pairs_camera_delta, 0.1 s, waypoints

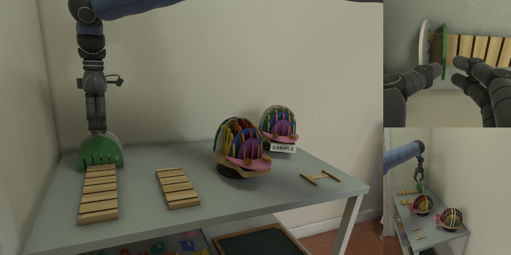R -302 -5 754, -3 96 27, 32 26 -91, 14, tips 0 -19 177, 15 18 178, -15 17 178. Camera 1216, 5 -95 -32

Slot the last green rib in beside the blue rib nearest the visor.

position x=+0 y=+3 z=+3 rotation rx=+0.4 ry=-0.2 rz=+0.5 grip=+1 thumb thumb_x=+0 thumb_y=+0 thumb_z=+0 index index_x=+0 index_y=+0 index_z=+0 middle middle_x=+0 middle_y=+0 middle_z=+0
